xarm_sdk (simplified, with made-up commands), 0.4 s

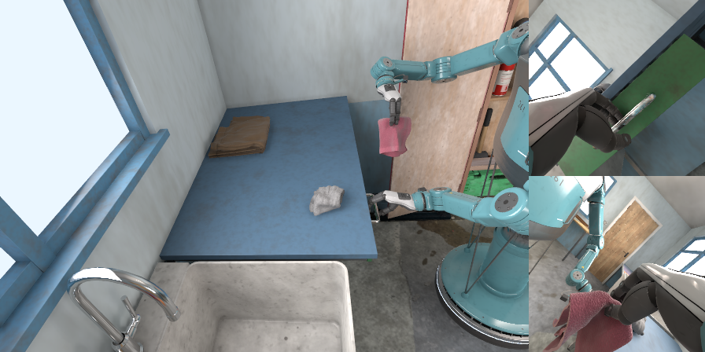R 462 -173 1014, -2 41 -91, -3 91 41, 4, tips 15 32 125, 22 51 126, 4 52 127. L 553 45 775, 71 0 -70, -70 0 -71, 27, tips 15 -26 124, 21 -68 125, 4 -68 125. Base. Camera 699 892 1634, 21 -77 -61, -98 -13 -17
right.set_servo_cartesian([462.0, -173.1, 1014.0, 155.8, -0.2, -177.8])
right.set_gripper_position(35)
right.move_thumb(15.5, 32.4, 124.5)
right.move_index(22.1, 50.5, 125.8)
right.move_middle(4.2, 52.2, 127.2)
left.set_servo_cartesian([552.5, 45.4, 774.8, -134.8, 0.2, -90.2])
left.set_gripper_position(241)
left.move_thumb(15.3, -25.6, 124.4)
left.move_index(21.0, -68.0, 125.4)
left.move_middle(4.2, -67.8, 125.3)
base.move(0.0, 0.0, 0.0)

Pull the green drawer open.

right.set_servo_cartesian([461.9, -173.0, 1014.2, 155.8, -0.2, -177.7])
right.set_gripper_position(0)
right.move_thumb(20.2, 73.7, 104.4)
right.move_index(17.1, 22.3, 109.3)
right.move_middle(5.7, 35.3, 117.4)
left.set_servo_cartesian([552.5, 45.4, 774.8, -134.9, 0.2, -90.2])
left.set_gripper_position(129)
left.move_thumb(15.3, -31.9, 124.4)
left.move_index(21.0, -60.6, 125.4)
left.move_middle(4.2, -60.4, 125.3)
base.move(0.2, 0.0, 0.0)
